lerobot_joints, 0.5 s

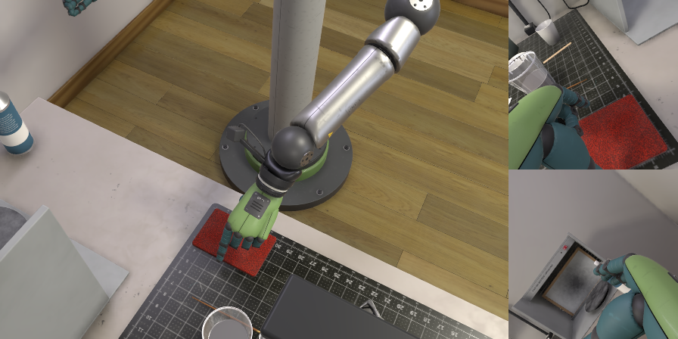R joints -20 35 -7 115 81 12 38, 494 -256 966, 69 72 7, 72 -69 6, 96, tips 15 -12 123, 21 106 124, 4 106 125, -13 107 122, -28 104 102. L joints 58 29 -72 45 65 -32 25, 740 263 786, 3 -20 -98, -100 -5 -3, 72, tips 15 13 123, 15 -106 124, 6 -44 74, -10 -41 66, -21 -39 59. Camera 1100 524 1650, -48 -30 -82, -53 85 0
{"right_j1.pos": -19.6, "right_j2.pos": 34.9, "right_j3.pos": -6.8, "right_j4.pos": 114.6, "right_j5.pos": 81.4, "right_j6.pos": 12.2, "right_j7.pos": 37.9, "right_grip.pos": 100, "right_thumb_x.pos": 14.9, "right_thumb_y.pos": -12.0, "right_thumb_z.pos": 123.1, "right_index_x.pos": 21.1, "right_index_y.pos": 105.6, "right_index_z.pos": 124.2, "right_middle_x.pos": 3.9, "right_middle_y.pos": 106.3, "right_middle_z.pos": 125.3, "right_ring_x.pos": -12.6, "right_ring_y.pos": 106.7, "right_ring_z.pos": 121.6, "right_little_x.pos": -28.1, "right_little_y.pos": 104.3, "right_little_z.pos": 102.2, "left_j1.pos": 58.5, "left_j2.pos": 28.8, "left_j3.pos": -72.3, "left_j4.pos": 45.2, "left_j5.pos": 64.9, "left_j6.pos": -32.1, "left_j7.pos": 24.6, "left_grip.pos": 75, "left_thumb_x.pos": 15.2, "left_thumb_y.pos": 12.8, "left_thumb_z.pos": 122.8, "left_index_x.pos": 15.1, "left_index_y.pos": -105.8, "left_index_z.pos": 123.6, "left_middle_x.pos": 6.0, "left_middle_y.pos": -43.5, "left_middle_z.pos": 74.2, "left_ring_x.pos": -9.5, "left_ring_y.pos": -40.6, "left_ring_z.pos": 65.5, "left_little_x.pos": -21.0, "left_little_y.pos": -38.7, "left_little_z.pos": 59.3}

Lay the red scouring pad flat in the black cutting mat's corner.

{"right_j1.pos": -19.6, "right_j2.pos": 34.9, "right_j3.pos": -6.8, "right_j4.pos": 114.6, "right_j5.pos": 81.4, "right_j6.pos": 12.2, "right_j7.pos": 37.9, "right_grip.pos": 100, "right_thumb_x.pos": 14.9, "right_thumb_y.pos": -12.0, "right_thumb_z.pos": 123.1, "right_index_x.pos": 21.1, "right_index_y.pos": 105.6, "right_index_z.pos": 124.3, "right_middle_x.pos": 3.9, "right_middle_y.pos": 106.3, "right_middle_z.pos": 125.3, "right_ring_x.pos": -12.6, "right_ring_y.pos": 106.7, "right_ring_z.pos": 121.6, "right_little_x.pos": -28.1, "right_little_y.pos": 104.3, "right_little_z.pos": 102.2, "left_j1.pos": 56.6, "left_j2.pos": 45.9, "left_j3.pos": -71.4, "left_j4.pos": 79.5, "left_j5.pos": 50.2, "left_j6.pos": -43.2, "left_j7.pos": 47.5, "left_grip.pos": 75, "left_thumb_x.pos": 15.3, "left_thumb_y.pos": 13.4, "left_thumb_z.pos": 122.7, "left_index_x.pos": 15.7, "left_index_y.pos": -106.7, "left_index_z.pos": 122.9, "left_middle_x.pos": 6.0, "left_middle_y.pos": -43.5, "left_middle_z.pos": 74.5, "left_ring_x.pos": -9.6, "left_ring_y.pos": -40.6, "left_ring_z.pos": 65.6, "left_little_x.pos": -20.7, "left_little_y.pos": -38.6, "left_little_z.pos": 59.2}
